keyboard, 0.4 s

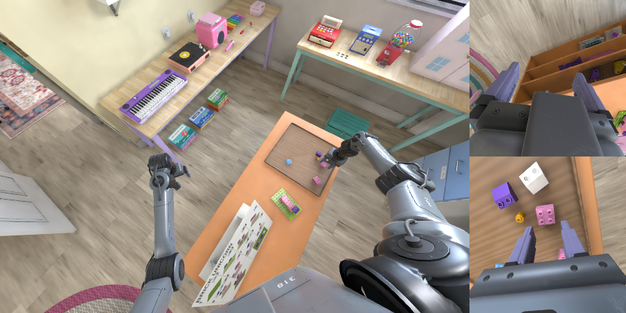R 556 889 344, -1 100 0, 68 1 -73, 44. L -286 771 221, 0 100 0, 92 0 39, 94. Base. Camera 1731, 0 92 40, 100 0 0

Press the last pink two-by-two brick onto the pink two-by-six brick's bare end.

R> d7 f3 w9 e3
